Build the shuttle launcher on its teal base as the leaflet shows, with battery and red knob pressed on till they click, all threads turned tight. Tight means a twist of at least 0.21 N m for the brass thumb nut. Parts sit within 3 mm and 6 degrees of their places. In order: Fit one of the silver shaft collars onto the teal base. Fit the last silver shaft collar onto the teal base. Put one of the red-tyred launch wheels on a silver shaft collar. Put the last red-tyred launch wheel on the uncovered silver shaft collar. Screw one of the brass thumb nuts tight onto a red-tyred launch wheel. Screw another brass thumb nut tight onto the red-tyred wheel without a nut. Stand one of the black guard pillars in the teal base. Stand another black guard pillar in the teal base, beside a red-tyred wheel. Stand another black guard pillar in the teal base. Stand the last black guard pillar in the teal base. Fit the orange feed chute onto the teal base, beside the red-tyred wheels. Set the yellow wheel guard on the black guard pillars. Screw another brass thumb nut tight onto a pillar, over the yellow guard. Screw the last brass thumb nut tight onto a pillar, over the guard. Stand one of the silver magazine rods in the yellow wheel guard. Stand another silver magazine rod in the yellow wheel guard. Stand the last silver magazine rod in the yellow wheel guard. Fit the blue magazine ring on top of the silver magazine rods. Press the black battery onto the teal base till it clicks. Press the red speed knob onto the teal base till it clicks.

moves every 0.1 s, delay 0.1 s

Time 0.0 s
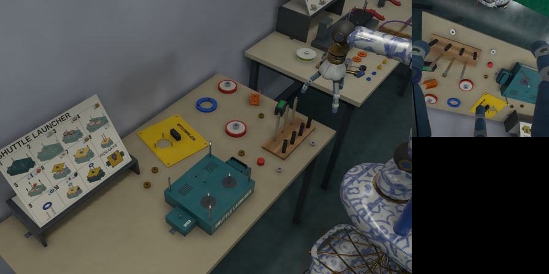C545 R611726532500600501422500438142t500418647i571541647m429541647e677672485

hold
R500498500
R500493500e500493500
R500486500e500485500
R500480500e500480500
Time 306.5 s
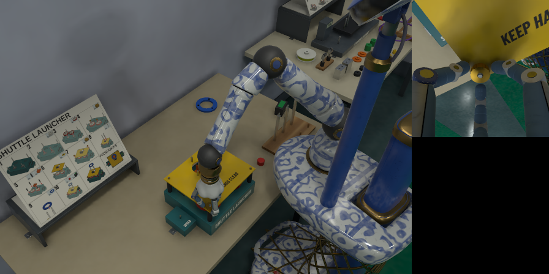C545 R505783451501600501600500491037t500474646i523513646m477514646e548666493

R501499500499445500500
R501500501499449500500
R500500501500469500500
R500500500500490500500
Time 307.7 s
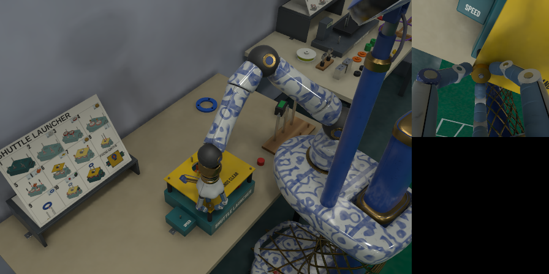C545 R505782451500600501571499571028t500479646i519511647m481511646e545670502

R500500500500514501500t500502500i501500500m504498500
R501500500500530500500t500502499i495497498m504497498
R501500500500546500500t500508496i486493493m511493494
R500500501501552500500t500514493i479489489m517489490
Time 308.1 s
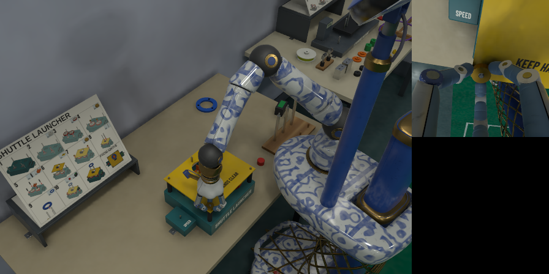C545 R505783451500600500591500542024t500480646i519510647m484510646e546669499

R500500501500554500500t500516492i479489488m517489489
R501499500500555500500i480490489
R501499500500554500500
R501499500501554500500
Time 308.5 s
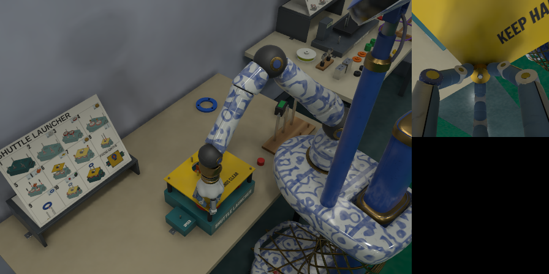C545 R505783451500600500592500461021t500481646i517509646m485508646e548665492

R501499501501555500500
R501499500500554500500
R501499500500553499500
R501499500500554499500
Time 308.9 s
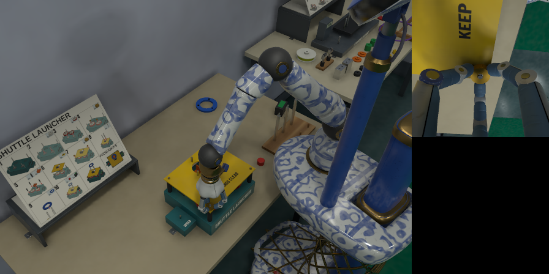C545 R505783451500600500532500405021t500481646i516509646m484508646e551662485

R501499500501555500500
R502499500501554500500
R501499500500553500500i483489490
R501499500500555500500
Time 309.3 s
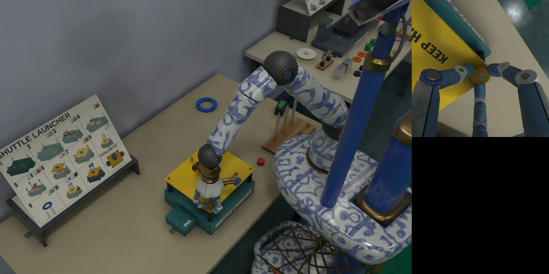C545 R505783452500600500451500413021t500481646i516510646m484509646e553660478

R501499499501554499500
R501499499501554499500
R501499500500554500500
R501499499500554500500e508499481
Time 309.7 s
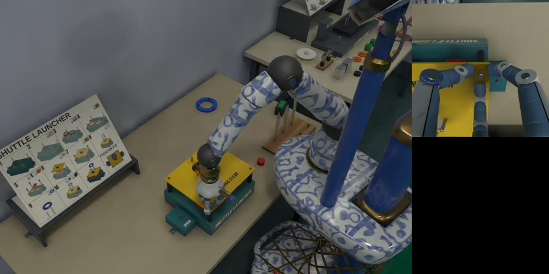C545 R505783452501600500402501478021t500481646i516509646m484509646e555660471

R501499499501553500500
R501499499501545500500
R501499499500537500500
R501499499500533500500
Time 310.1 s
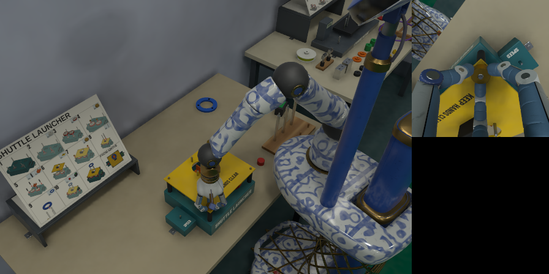C545 R505783452500600500413500550021t500482646i517509646m484509646e558660464

R500499499501532500500i480491489
R500499499501532500500
R500499500500531500500t500514493i477496489m516486490
R500499500500524500500i475498488m516485489
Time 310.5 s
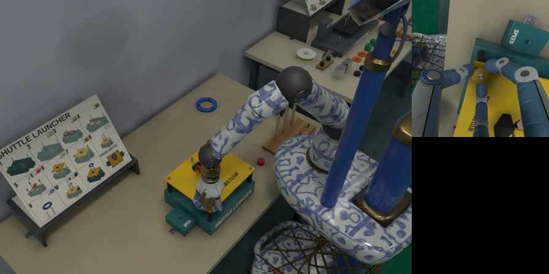C545 R505783451500600500448500585022t500483645i520504646m485512646e560660459

R499499501501515500500i474501489
R499499501501511500500t500512494i473504489m516484489
R500500500500500500500i473506489m515483489
Ri473508489
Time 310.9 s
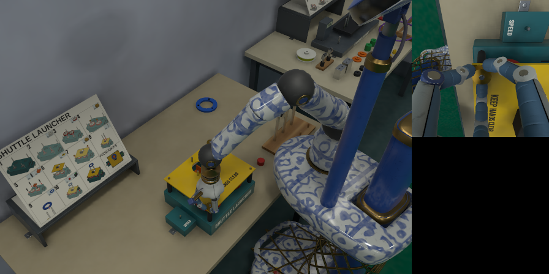C545 R505783451500600500467500594021t500483645i518503645m483511646e560661457

R501500501
hold
hold
R501499501500499500500t500510495i480499491m518488490
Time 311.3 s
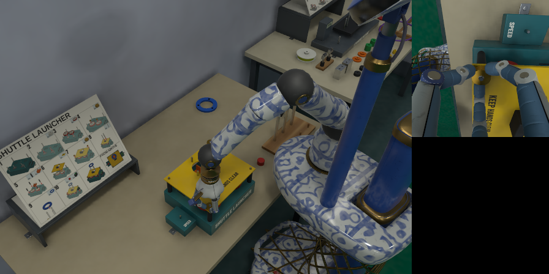C545 R505783451500600500464500593021t500484645i516507645m481509646e560661457

R501499501500498500500t500505498i491499497m508494496
R501499501500498500500t500499500i500499500m501500500
R501499501500498500500i501500500m500501500
R501499501500497500500t500499500i501501500m499501500
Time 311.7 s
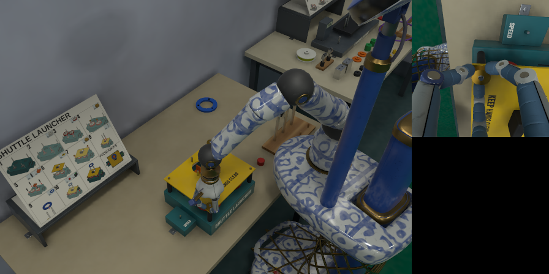C545 R505783451500600500461500592023t500482646i518506646m480509646e560661457

R501500501499494499500t500498500i501502500m498501500
R501500501499478499500t500496500i502503500m497502500
R502500501500460500500t500493500i504505500m497503500
R502500501500452500500i504506500m498503500
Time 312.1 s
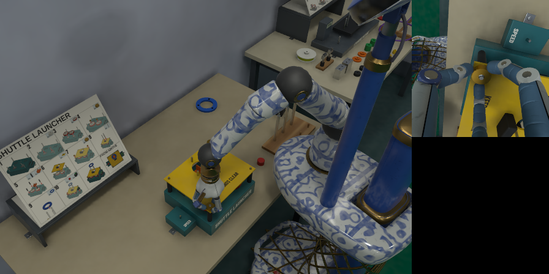C545 R505783451500600500439501580029t500479646i520509646m478511646e560660459

R501499501500451500500t500496501m499503500
R499499501499451500500i501502500m499502500
R500500501499451500500m500501500
R500500501500452500500
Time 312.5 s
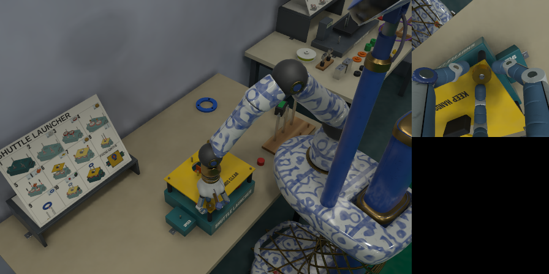C545 R505782451500600500401500515038t500474646i523513646m476514646e558659466

R500500501500455500500m501499500
R500500501500473500500
R500500500500491500500
hold
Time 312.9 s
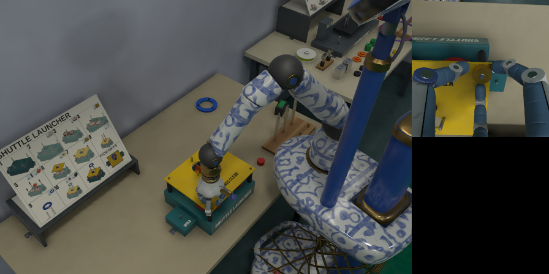C545 R505783452500600500407500463037t500474647i523513646m477513646e556659471

hold
R500499501500502499500t500503500i498499500m502499500
Rt500505500i496498500m504498500
R500500500500502500500t500505500
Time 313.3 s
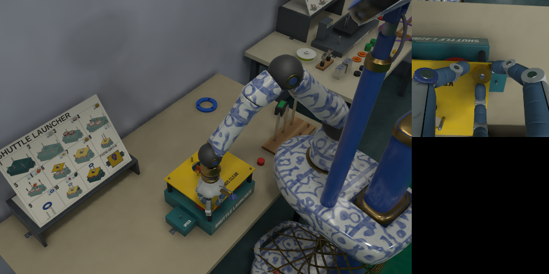C545 R505782452501600501407501464033t500476647i522513646m479512646e556660472

R500500500500503501500t500505500i496498500m504498500
R500500500500503500500t500505500i496498500m504498500
R500499500500503500500t500505500i496498500m504498500
R500500500500503500500t500505500i501500500m500499500
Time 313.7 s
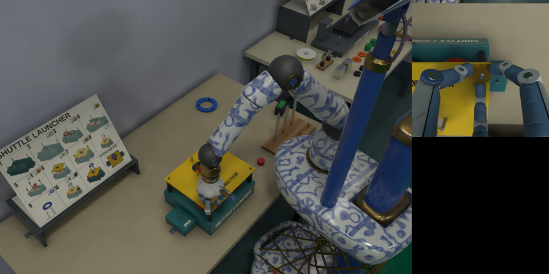C545 R505782452500600500405501468025t500481647i519511647m482511647e556660471

R500500500500504500500t500503498i495497498m504497498
R500500500500507500500t500509495i487493493m512493493
R500500500500512500500t500514492i480489489m520489489
R500500500500520500500t500516492i479489488m520488488
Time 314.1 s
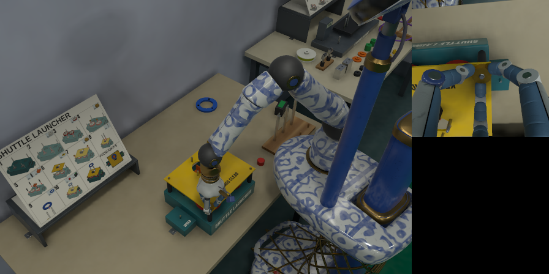C545 R505783452500600500403500477022t500483646i518510646m483510646e556659471

R500499500500527500500i479490489m519488489
R500499499500530500500t500515493i478492489m517487490
R499499499500531501500
R499499499500531501500i478493489
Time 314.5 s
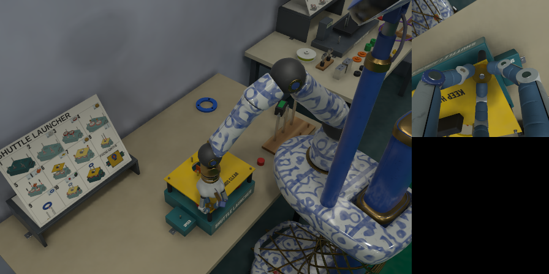C545 R505783452500600500403500524021t500483646i519508646m485511646e557660467

R499499500500531500500e504501488
R499499500500531500500i478494489m516485489
R499499500500532500500
R498499500500532500500i476496489m514484489
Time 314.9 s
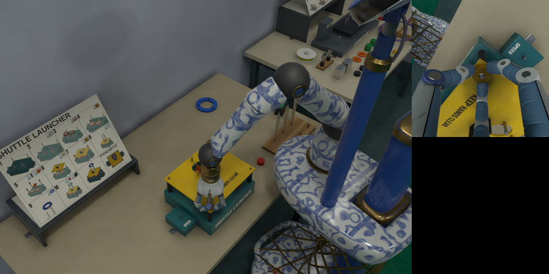C545 R505783452500600499421501561021t500483646i519507646m486512646e558660463

R498499500500530501500
R498499501500522501500i475499489m513482489
R499499502501514500500t500516492i477501490m515480489
R500499502501512500500
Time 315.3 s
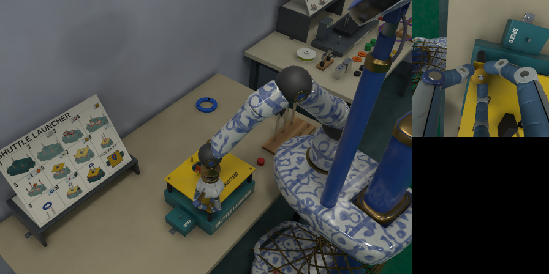C545 R505783451500600499449501586021t500483646i518504645m484511646e560660460

R499499502500511500500i477504490m517483488
R499499503500510500500
R500500501500497500500i475506490m516482488
hold
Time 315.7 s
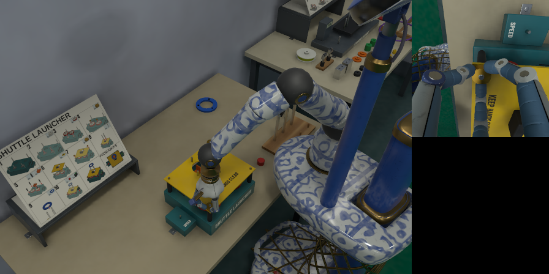C545 R505783451500600499461501592021t500483646i518504645m483511646e560661458

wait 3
R501499502t500508496i486500495m511490494
R501498501t500501499i497500499m502498499
Rt500499500i500501500m499500500
R500498501t500499500i501501500m499500500
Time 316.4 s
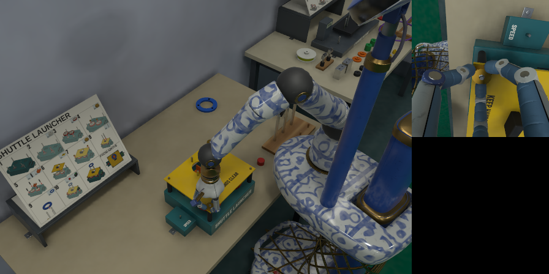C545 R505782451500600499456501590023t500483646i519505646m482511647e560661459

R500498501t500499500i501502500m498500500
R501497501t500498500i501502500m498501500
R502492503t500492500i504506500m495503500
R505485507t500492500i504507500m496502500
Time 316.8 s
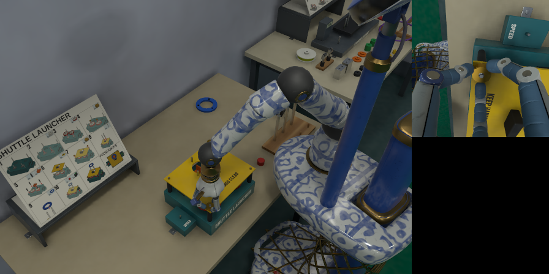C545 R505781452500600499456501590029t500479646i522507646m479512647e561659459

R512480519500499500500t500494500i503506500m498501500
R519478531500497500500i501503500
R524478542500497500500
R527480549501497500500
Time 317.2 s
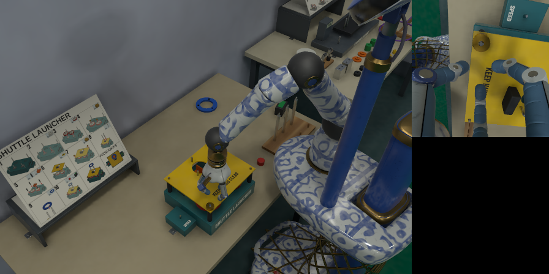C545 R511773461500600499454501589038t500473646i524513646m477513647e567653465

R527487554501496499500
R525494556500496499500
R523498557500497499500
R523499557501497499500
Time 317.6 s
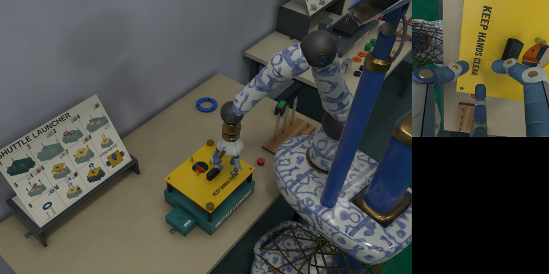C545 R523768485499600499449501586038t500473646i524513646m477513647e576645478

R525500557501496499500
R526500556501497500500
R527500557501497500500
R528500556501496499500
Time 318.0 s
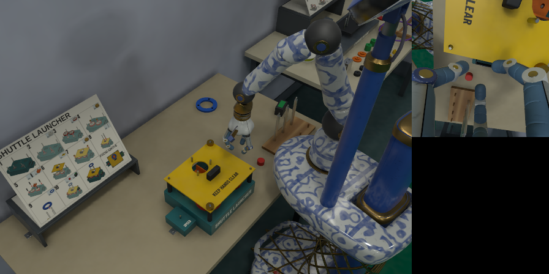C545 R534767511499600499445500584038t500473646i524513646m477513647e581642488

R528500556501497499500
R529500554501497500500
R531500553501496500500e500502517
R535500552501497499500
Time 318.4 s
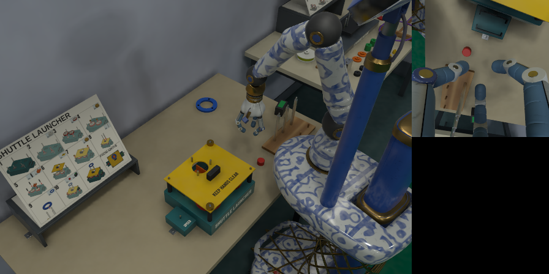C545 R547767535499600499441500580038t500473646i524513646m477513647e583642497

R538501548501497499500
R542501545501497500500
R543500540501497500500
R541500534501497499500
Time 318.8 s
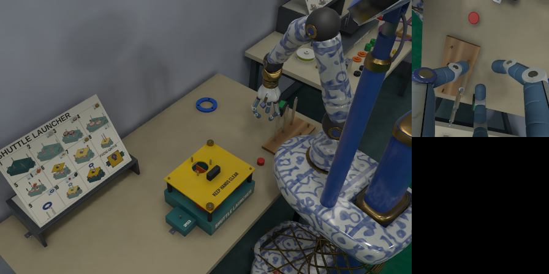C545 R567768557499600499436500577038t500473646i524513646m477513647e586643508

R534501528501497499500
R526503522
R515506513
R507509505
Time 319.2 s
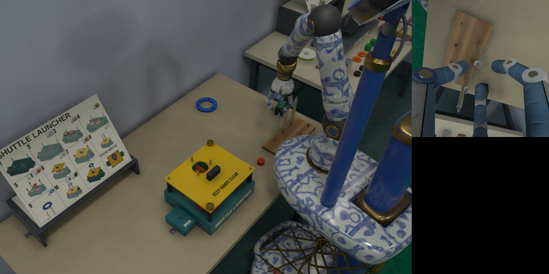C545 R579769567499600500434500575038t500473646i524513646m477513647e588644514

R502506502
hold
R500500500500499500500
hold
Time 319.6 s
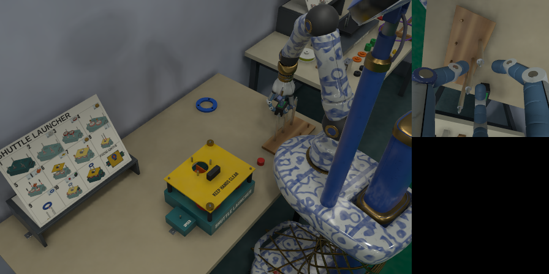C545 R580771567500600500434500575038t500473646i524513646m477513647e587645516

R500500500500500500500
R500501499t500502500i498500500m503498500
R500509499t500504500i496499500m504497500
R500518499t500504500m505497500
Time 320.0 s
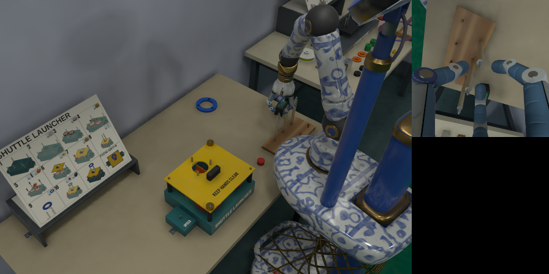C545 R580771567500600500434500575036t500474646i523513646m478513647e587645516

R499525499t500504500i497498500m505497500
R499528499t500504501i497498501m505498500
R500523499t500504501i497498501m505498500
R500514499t500505500i496498500m505497500
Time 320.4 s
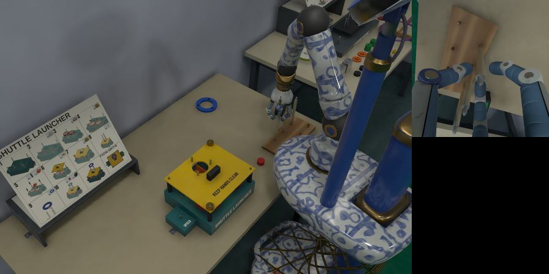C545 R579783567500600500434500575026t500479647i520511647m484510647e583650524

R500507499t500506500i495497500m505497500
Rt500506500i495497500m505497500
Rt500506500i495497500m505497500
Rt500506500i495497500m505497500
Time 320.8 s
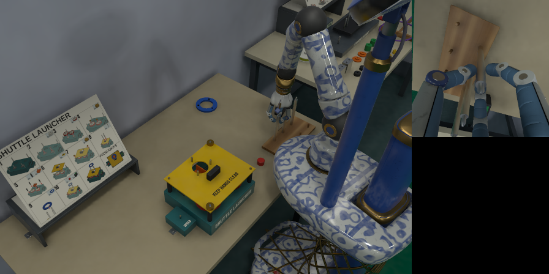C545 R579786567500600500434500575013t500486647i515508647m489506647e582652527

Rt500502499i498499499m502499499
Rt500506496i492495495m508495495
Rt500510493i486492491m514492490
Rt500514492i483490489m517490488
Rt500513493m516491489
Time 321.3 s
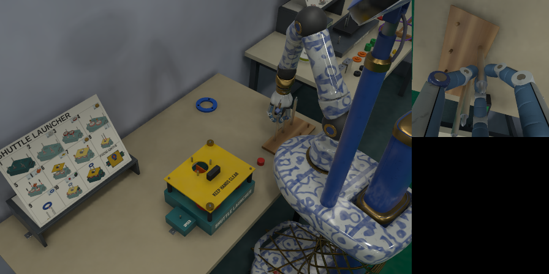C545 R579786567500600500434500575009t500488646i513507647m491505647e582652527

hold
Rm515492490
hold
R500498500
R500490500
R498481499
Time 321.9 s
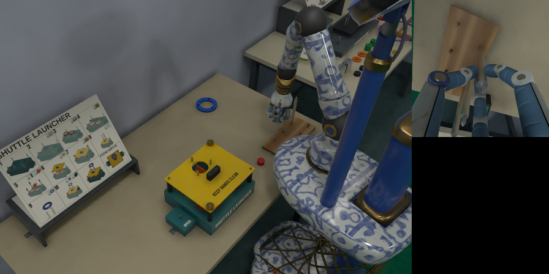C545 R579785567500600500434500575008t500488646i513507646m491505646e582652526

R491474492
R482470485
R471469476
R462469469
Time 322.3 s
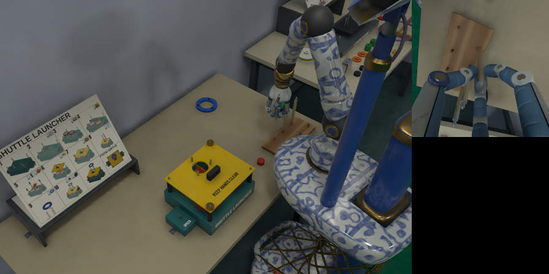C545 R574773562499600500434499575008t500488646i513507646m491505646e585644512

R458469466499500500500
R458469466
R459471466
R461474465
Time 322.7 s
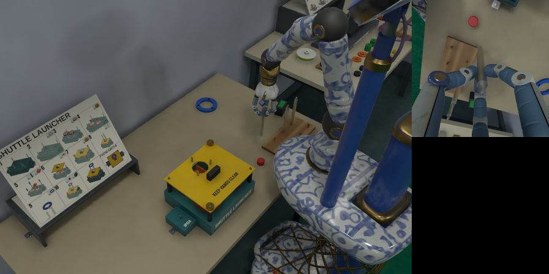C545 R557761549500600500434500575008t500488646i513507646m491505646e590640501

R467480469
R473485473498501501500
R478490478
R480492480t500512494i484490490m516493490
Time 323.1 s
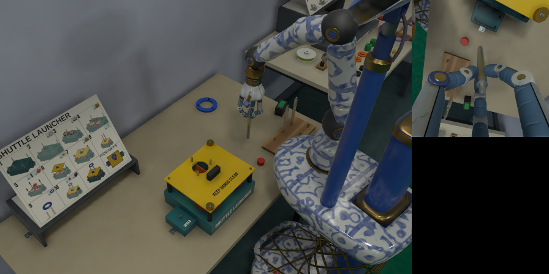C545 R543751535499600500434500575008t500488646i513507646m491505646e594639495

R475490474
R468487467
R461485462
R457485460e482504488
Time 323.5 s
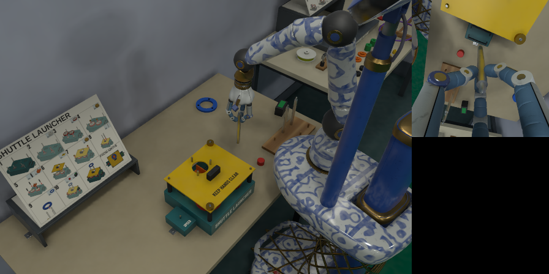C545 R531747523499600499435500576008t500488646i513507646m492505646e592639493

R454488458
R454492458499500501500
R457496461
R461499464
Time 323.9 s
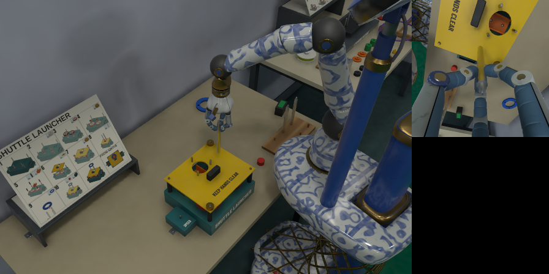C545 R511741505499600499435500576008t500488646i513507646m492505646e582642487

R467501469499500501500
R474502477
R485506488
R493509495
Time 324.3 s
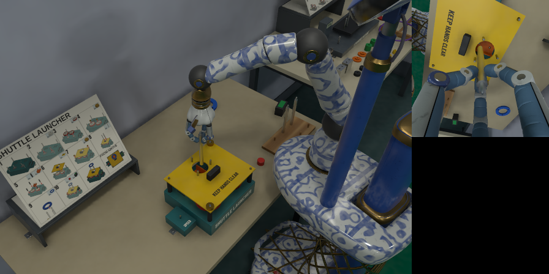C545 R495742490499600498435501576008t500488646i513507646m492505646e570647483

R498506498499500501500
hold
hold
hold
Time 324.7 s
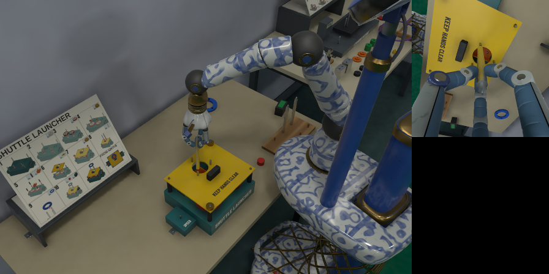C545 R494744489498600497435501576008t500488646i513507646m492505646e569648483

R500500501
R500502500500500501500
R500504499
R500504499500500501500
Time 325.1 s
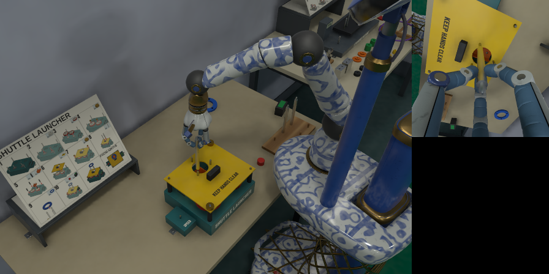C545 R494745489497600497435500576008t500488646i513507646m492505646e569648483

R501505499
R501505500
R500505500
R500505500
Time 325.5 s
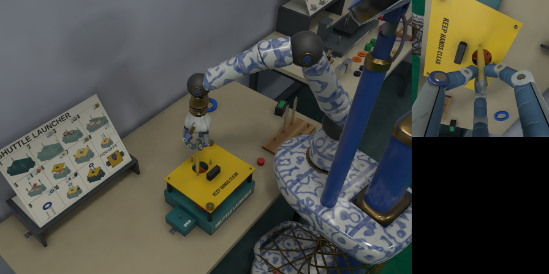C545 R494747489497600497435500576008t500488646i513507646m492505646e569648483

R500505500
R500505500
R500505501
R500504501
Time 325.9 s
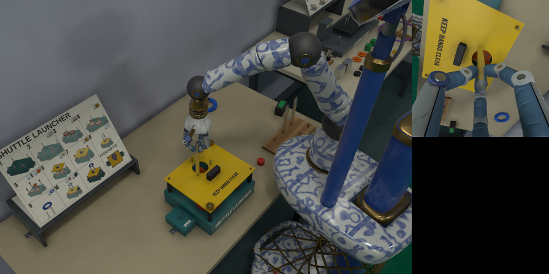C545 R494749489497600497435500576008t500488646i513507646m492505646e568649482

R501504500
R501505500
R500505500
R500505500
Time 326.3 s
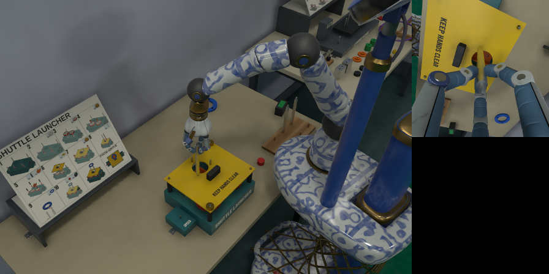C545 R494752489497600497435500576008t500488646i513507646m492505646e567649482

R500505500
R500505500
R500504500
R500500500
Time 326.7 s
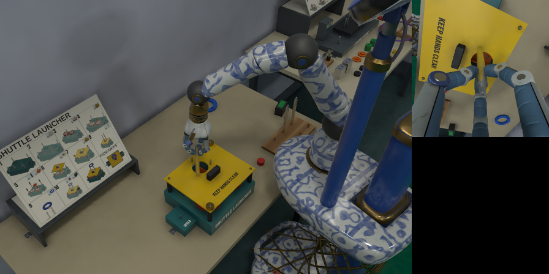C545 R494754489497600497435500576008t500488646i513507646m492505646e566650482

hold
R500500500
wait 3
Ri483491490m514494491
Rt500505498i492496496m507497497
R500499499t500499500i500499500m501500500
Ri501500500m499500500
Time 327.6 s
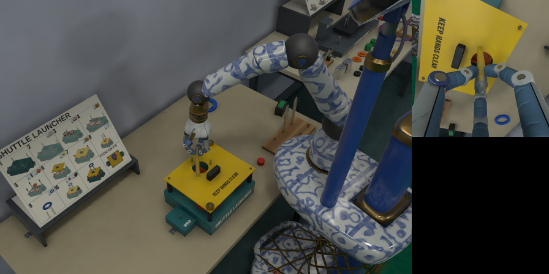C545 R494754489497600497435500576008t500488646i513507646m491505646e566650482

R500497500t500498500i501500500m499501500
R500491501t500498499i501501499m498501499
R501483501t500497499i502502499m497502499
R501472501t500491500i507505500m490506500
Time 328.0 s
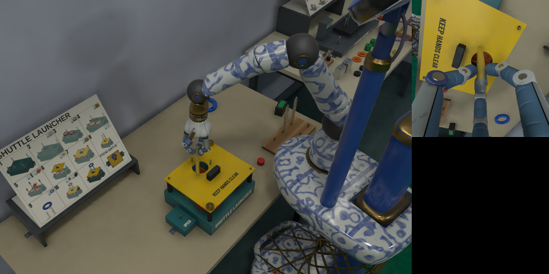C545 R494752489497600497435500576013t500486646i515508647m490506646e567649483

R502464502t500489501i509506501m488507501
R509469508t500491501i506504501
R517479517i503502500
R527489527t500498500
